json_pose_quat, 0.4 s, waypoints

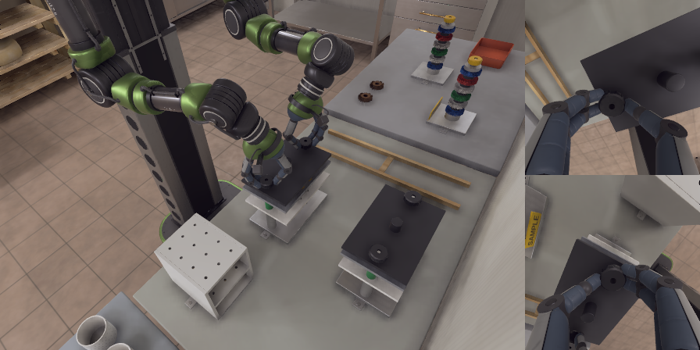R 497 -116 209, -2 0 -100, -81 -58 2, 26, tips 0 -23 144, 12 20 146, -12 20 146. L 495 52 208, 2 0 -100, -45 -90 -1, 26, tips 0 23 144, 12 -20 146, -12 -21 146. Base. Camera 870 -501 800, -48 48 -73, 77 63 -9
{"right": {"position": [0.497, -0.116, 0.209], "rotation": [0.005, 0.889, -0.457, -0.009], "gripper": 0.026, "thumb": [0.000, -0.023, 0.144], "index": [0.012, 0.020, 0.146], "middle": [-0.012, 0.020, 0.146]}, "left": {"position": [0.495, 0.052, 0.208], "rotation": [0.003, -0.973, 0.229, -0.008], "gripper": 0.026, "thumb": [0.000, 0.023, 0.144], "index": [0.012, -0.020, 0.146], "middle": [-0.012, -0.021, 0.146]}, "base": [0.000, 0.000, 0.000]}

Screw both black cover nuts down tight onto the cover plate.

{"right": {"position": [0.497, -0.115, 0.211], "rotation": [-0.002, 0.939, -0.343, -0.001], "gripper": 0.032, "thumb": [0.000, -0.025, 0.144], "index": [0.012, 0.023, 0.146], "middle": [-0.012, 0.023, 0.146]}, "left": {"position": [0.494, 0.052, 0.209], "rotation": [0.000, -0.994, 0.105, -0.005], "gripper": 0.032, "thumb": [0.000, 0.025, 0.144], "index": [0.012, -0.022, 0.146], "middle": [-0.012, -0.023, 0.146]}}
